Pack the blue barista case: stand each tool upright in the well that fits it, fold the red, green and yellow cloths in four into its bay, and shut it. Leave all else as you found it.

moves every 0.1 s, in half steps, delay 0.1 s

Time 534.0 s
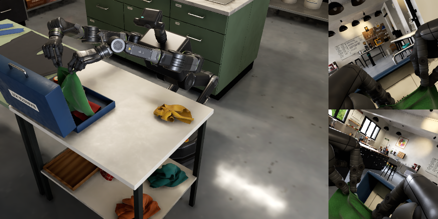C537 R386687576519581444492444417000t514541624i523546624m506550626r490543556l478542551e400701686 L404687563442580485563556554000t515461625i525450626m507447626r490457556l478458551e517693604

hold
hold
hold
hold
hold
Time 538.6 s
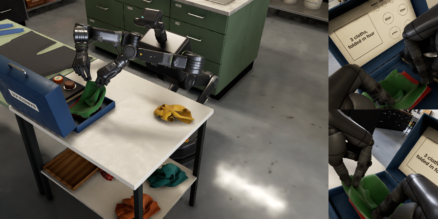C537 R409725609522595479490481402000t514541624i523545624m506550626r490543556l478542551e382710715 L427725596469595508575519564000t515461625i525450626m507447626r490457556l478458551e539693597

R520514525509500498500 L520514525506500493500
R520512525508500500500 L520512525506500493500
R520510525506500500500 L519512526506500493500
R517508521506500500500 L515508521
R512508516504500499500 L510506515503500497500
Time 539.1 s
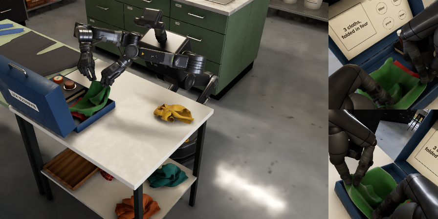C537 R414729615523596486490488401000t514541624i523545624m506550626r490543556l478542551e382710718 L432729602474596512575512565000t515461625i525450626m507447626r490457556l478458551e541693597

L508504509
R503500503
hold
L502496501
hold
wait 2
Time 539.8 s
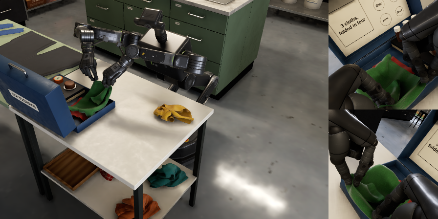C537 R415731617523596487490490401000t514541624i523545624m506550626r490543556l478542551e381710719 L433730604476596514576510565000t515461625i525450626m507447626r490457556l478458551e542693597

R500498500 L500496500
hold
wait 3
R503490503 L503490503498500501500
R503480503496500501500 L505482506497500503500
R505470506493500502500 L507472506496500507500e508488507
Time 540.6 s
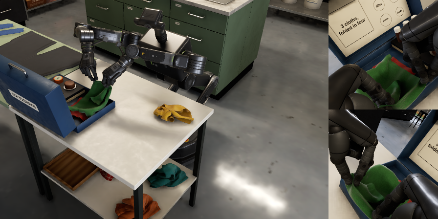C537 R415730617523596488490490401000t514541624i523545624m506550626r490543556l478542551e381710718 L433730604476596513576510565000t515461625i525450626m507447626r490457556l478458551e541693597

R506466508491500502500 L507466506494500507500
R506462508491500502500 L507462506494500507500
R506462508489500501500e501488511 L506462508494500507500
R506468508492500500500 L507468506494500507500
R505476506494500500500 L505476506
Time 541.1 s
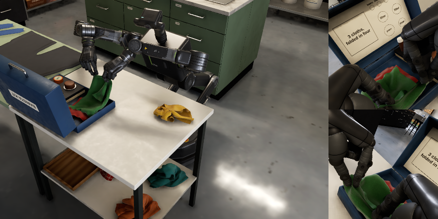C537 R416722618522595480490482402000t514541624i523545624m506550626r490543556l478542551e381708721 L434722605470595509575517564000t515461625i525450626m507447626r490457556l478458551e544690599

R503488503 L503490503499500502500
L502494501499500502500
hold
hold
hold
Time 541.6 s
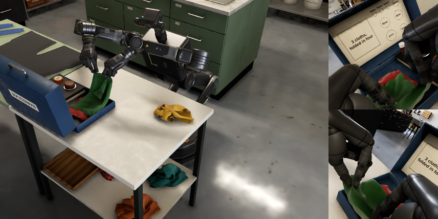C537 R416719619522595478490480403000t514541624i523545624m506550626r490543556l478542551e382707722 L434719606468595507574521564000t515461625i525450626m507447626r490457556l478458551e545688599

hold
hold
B495500500
B484499500
B470498500
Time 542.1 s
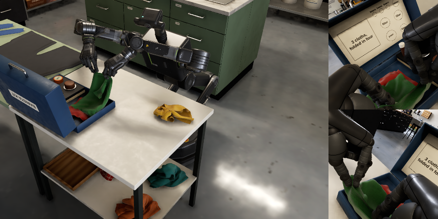C537 R416720619522595478490480403000t514541624i523545624m506550626r490543556l478542551e382707722 L434719606468595507574520564000t515461625i525450626m507447626r490457556l478458551e546688600

B457497500
R504492507 B446496500
B438495500
B436495500
L499502498 B437496500
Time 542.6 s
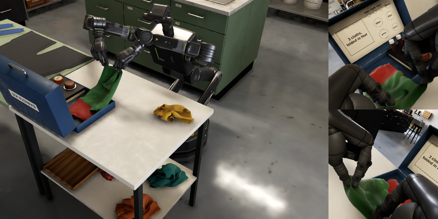C537 R429719639522595478490479403000t514541624i523545624m506550626r490543556l478542551e394707742 L447719626468594507574521564000t515461625i525450626m507447626r490457556l478458551e558688619

B443497500
B451497500
B462497500
B475498500
B489499500
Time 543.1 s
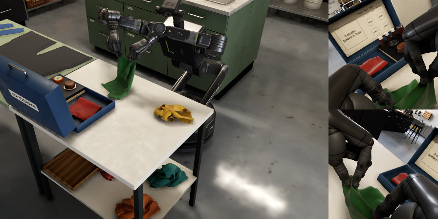C537 R444719662522595478490479403000t514541624i523545624m506550626r490543556l478542551e409708765 L462719650468594507574521564000t515461625i525450626m507447626r490457556l478458551e572689643

hold
hold
hold
hold
hold
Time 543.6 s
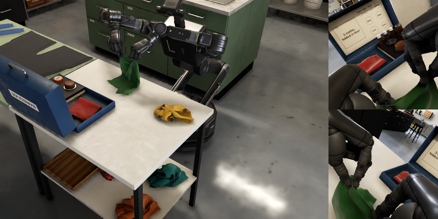C537 R445720664522595478490480403000t514541624i523545624m506550626r490543556l478542551e410708768 L463720651468595507574520564000t515461625i525450626m507447626r490457556l478458551e574689645

hold
hold
hold
hold
hold
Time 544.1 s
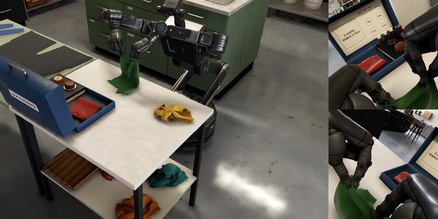C537 R445719665522595478490480403000t514541624i523545624m506550626r490543556l478542551e410707768 L463719652468595507574521564000t515461625i525450626m507447626r490457556l478458551e574689646

hold
L502498501
R502500501 L502500501
R500502500e500498500 L502502501e498498499
Re503490503 Le499490502
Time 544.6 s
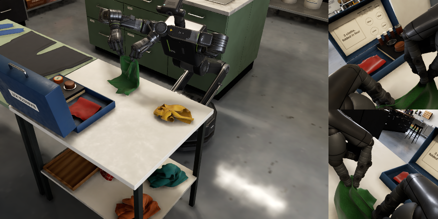C537 R445719665522595478490479403000t514541624i523545624m506550626r490543556l478542551e410707768 L463719652468595507574521564000t515461625i525450626m507447626r490457556l478458551e574689646

Re505482506 L502498501e501482504
Re507480506 L502500501e499480504
R502502501e506476508 Le499476504
Re508472509 Le500472506
Re508472509 Le500472506
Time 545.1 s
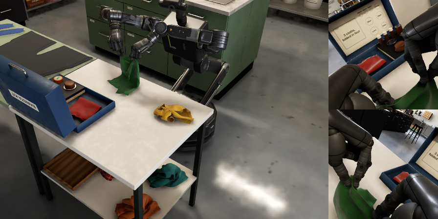C537 R445719665522595478490479403000t514541624i523545624m506550626r490543556l478542551e412703770 L463719652468595507574521564000t515461625i525450626m507447626r490457556l478458551e575684647

Re508472509 Le498472506
Re510466509 Le498468508
Re510466507 Le497468510
Re509472505 Le498474508
Re509476505 L502498501e498478506
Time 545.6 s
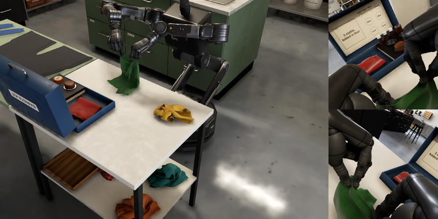C537 R445719665522595478490479403000t514541624i523545624m506550626r490543556l478542551e414694773 L463719652468595507574521563000t515461625i525450626m507447626r490457556l478458551e575675649

Re511470505 Le498474508
R501494502e511466505 Le497470510
Re510470503 L503498503e495474509
R502498501e508478500 Le496480505
Re508482500 L502496499e496484505
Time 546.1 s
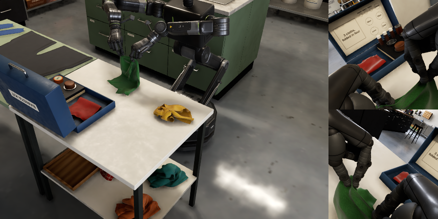C537 R445719665522595478490480403000t514541624i523545624m506550626r490543556l478542551e416686775 L463719652468595507574521564000t515461625i525450626m507447626r490457556l478458551e575668651

R504496501 Le499492502
hold
hold
R500492500
hold
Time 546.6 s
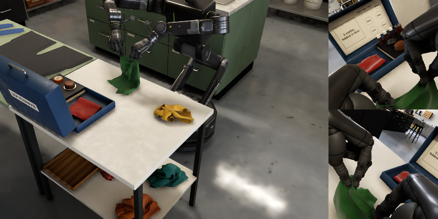C537 R445720665522595478490480403000t514541624i523545624m506550626r490543556l478542551e417684775 L463720652468595507574520564000t515461625i525450626m507447626r490457556l478458551e574666652

hold
hold
hold
hold
hold
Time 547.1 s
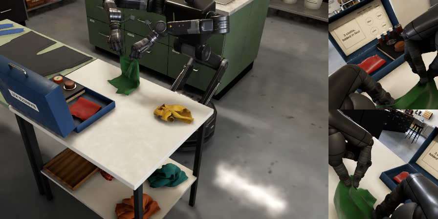C537 R445719665522595478490480403000t514541624i523545624m506550626r490543556l478542551e417684775 L463719652468595507574521564000t515461625i525450626m507447626r490457556l478458551e575666652

R495488494498500501500 L495488494497500503500
R490478485494500500500 L489476486496500505500
R483464474489500501500 L483464474493500508500
R478456469487500502500 L478456467491500510500e493492504
R475452466485500502500 L475452464490500512500e488492505
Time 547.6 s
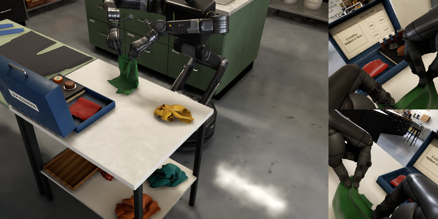C537 R443716661522594474490476403000t514541624i523545624m506550626r490543556l478542551e418684774 L461715649465594504574525563000t515461625i525450626m507447626r490457556l478458551e574666652

R475450466483500501500 L475452464490500512500e488494505
R473456465485500502500 L475456464490500512500e489500503
R473452463485500502500 L473452463490500514500e484498504
R473450463484502504500 L475448464490500514500
R475452466482502503500 L477450464488500511500
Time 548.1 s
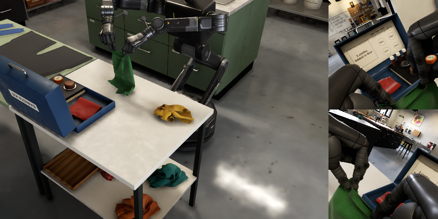C537 R435704651521590462491463407000t514541624i523545624m506550626r490543556l478542551e419684769 L453704638456590497571537560000t515461625i525450626m507447626r490457556l478458551e571664653

R475456466485500502500 L477456464490500512500
R473462463487500500500 L475464464491500510500
R473474463489500501500 L473476463493500508500
R475486464 L473486463496500507500
R475490464494500500500e517504461 L475490464496500505500
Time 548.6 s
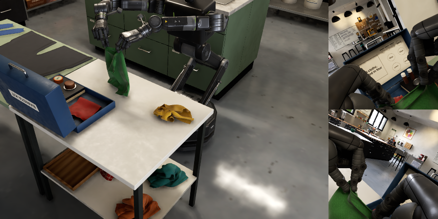C537 R428694641520585452491452413000t514540625i523545624m506550625r490543556l478542551e422685761 L446694629448585490567548557000t515461625i525450626m507447626r490457556l478458551e567665654

R475490464493500502500 L477490466496500505500e467508507
R475490466493502502500 L477490464494500505500
R477490466494502500500 L477490466494500505500
R484500477496500501500 L484500475
R493508488498500501500 L491506487
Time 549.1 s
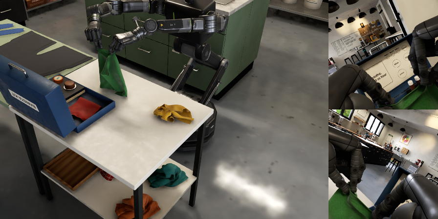C537 R421692631519583447491448415000t514540625i523545624m506550625r490543556l478542551e427686751 L439692619445583487565552555000t515461625i525450626m507447626r490457556l478458551e559668655

R500512500 L501510498499500502500
R507514506 L506514508
R512516516502500501500 L514518517502498499500
R519518522506500500500 L518520524503500497500
R519520526507500498500 L520520525504500495500
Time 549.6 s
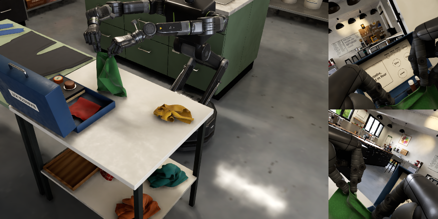C537 R421696631519583447492447415000t514540625i523545624m506550625r490543556l478542551e426688751 L438696618445582487565552555000t515461625i525450626m507447626r490457556l478458551e558670655

R521520527507500498500 L521520527504500495500e514496496
R521522527506500500500 L521522527506500495500e511492497
R521522527506500500500 L521522527506500495500e514498496
R523528528506500500500 L521528529504500495500
R523530529508500500500 L522532531504500495500
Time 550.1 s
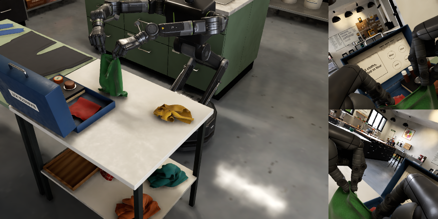C537 R425702637519585452491453412000t514540625i523545624m506550625r490543556l478542551e423688758 L443702625448585490567547557000t515461625i525450626m507447626r490457556l478458551e563669653

R525534530508500500500 L524536532506500493500
R525534530507500498500e491500524 L524536532506500493500
R524536532507500498500 L523536529504500495500
R522534531506498500500 L523536529504500495500
R523536529506498500500 L523536529504502495500
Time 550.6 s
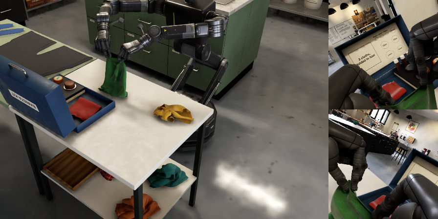C537 R431712645520588457490458410000t514541624i523545624m506550625r490543556l478542551e420688766 L449712632452588493569542559000t515461625i525450626m507447626r490457556l478458551e568671651

R525536530508500500500 L525536530506502495500
R525536530508500500500 L522536531506500495500e507508496
R525534530506500500500 L522534531504500495500
R523536529507500498500 L522534531504500493500
R523534529507500498500 L523536529506500493500
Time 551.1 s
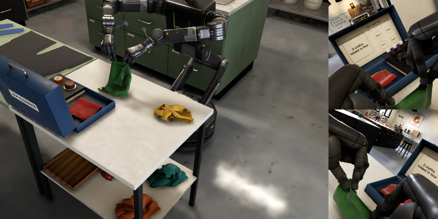C537 R436722653520590463491464407000t514541624i523545624m506550625r490543556l478542551e418690771 L454721640456590497571537560000t515461625i525450626m507447626r490457556l478458551e571674650

R523536529506500500500e496502513 L523536529506500495500
R525536530506500500500 L523536529504500495500
R525534530508500500500 L525536530504500495500
R525534530509500498500 L524534532504500495500
R525536530506498500500 L522536531506500495500e503514497
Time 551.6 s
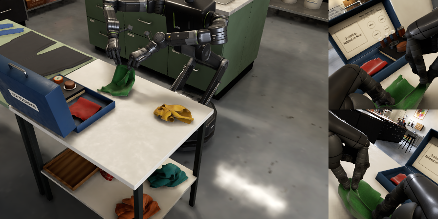C537 R442731660521592468490469405000t514541624i523545624m506550626r490543556l478542551e416691776 L460731647461592501573531561000t515461625i525450626m507447626r490457556l478458551e573678648

R523536529506500500500 L523536529504500495500e501510498
R523536529506500500500 L523536529504500495500
R523534529506500500500 L523534529504500495500
R520530525506500500500 L520530525504500495500
R517524520 L517524521503500497500
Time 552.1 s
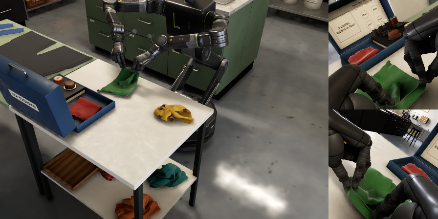C537 R447741668522594473490475404000t514541624i523545624m506550626r490543556l478542551e416694779 L465741655465593504574525563000t515461625i525450626m507447626r490457556l478458551e574682647

R517524520 L515524519
R517524520502500499500 L515524519502500499500
R515522519504500499500 L515522519
R513520518 L513520518501500498500
R512516516 L512518516501500496500
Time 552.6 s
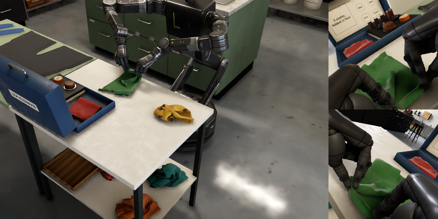C537 R451748673522595476490478403000t514541624i523545624m506550626r490543556l478542551e415697781 L469748660466594506574523563000t515461625i525450626m507447626r490457556l478458551e575687646

R509512511502500501500 L509512511e496500501
R507506506 L506506508
hold
hold
hold
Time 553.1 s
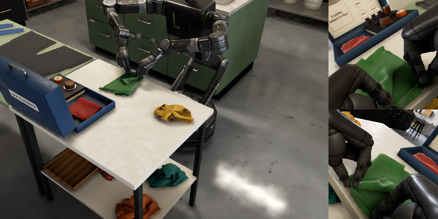C537 R453751675522595478490479403000t514541624i523545624m506550626r490543556l478542551e415699783 L471751663468595506575521563000t515461625i525450626m507447626r490457556l478458551e575688646

hold
R501500502503502503500 L504498501498504508500
R503504503507506506500 L506500502494506515500
R503506503508510509500e503494484 L510502503493508519500
R503506503507510510500 L510500503492508521500
R501504502507510510500 L510500503492508521500
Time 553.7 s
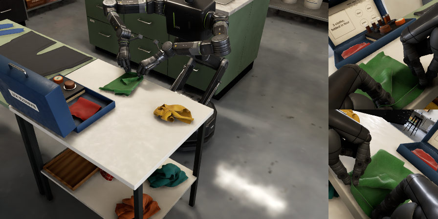C537 R453752676517597481486483402000t514541624i523545624m506550626r490543556l478542551e415698781 L471751663459591504575531559000t515461625i525450626m507447626r490457556l478458551e579692646

R501506502508510509500 L508502502493508519500t501487495i497507497m499507497
Rt502511496 Lt501484495i497508497m499508497
Rt502514495i498495498m500492496 L504500501497502503500t501482494i496510496m499509496
Rt502516494 Lt501480492m499509495
R499502504t503518493i497493497m499490495 L502498499t502479491i496512495m499511494
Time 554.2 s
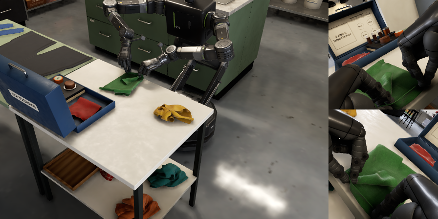C537 R453753676512598484482486403000t515541624i524545624m507551626r490543556l478542551e416698778 L472751664450587502574541554000t515460625i525449626m506447626r490457556l478458551e584699645

Rt502520491m498489494 Lt502477490i496514495m499512494
Rt503522491i496491496m498488494
Rt503521491m498488493
R501502504t503516493i499495498m498492495r500500501l500500501
R502504507t502502498i502506501m499503498r500497503
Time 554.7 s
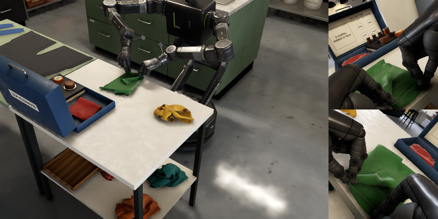C537 R453753676512598483482486403000t513542624i522546624m506551626r490543556l478542551e416698778 L472751663450587502574541554000t516459625i526450626m504449625r490457556l478458551e584699645

R502504509t502488500i502516501m501513499r500497505l501498504
R501502511t501485501i501519501m501514500r500498508l501497507
R504498509t501486501i500516499 Lt501481493i495509497m502508496
R504496507i500508500r500500504 Lt501487496i496506498m502505498r500499499
R504496507t500498500m500501500l500500502 Lt500489496
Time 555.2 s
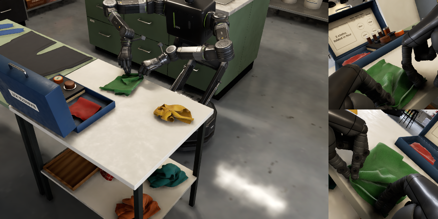C537 R453754678511598484482486403023t515528624i524565625m506566626r490540565l479539558e416698779 L472751663451587502574541554000t516459625i525450626m506448626r490457556l478458551e584699645

R505498510r500500501
R505498510
R507498512
R507498512
R506498514
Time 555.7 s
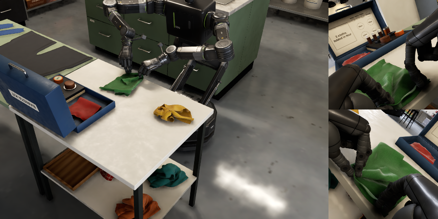C537 R454753680512598484482486403024t515527624i524567626m506567626r490540566l478539560e415698781 L472751663451587502574541554000t517460625i524449626m506449626r490457555l478458551e584699645

R506498514
R506498514
R506498514
R507498512
R505498510
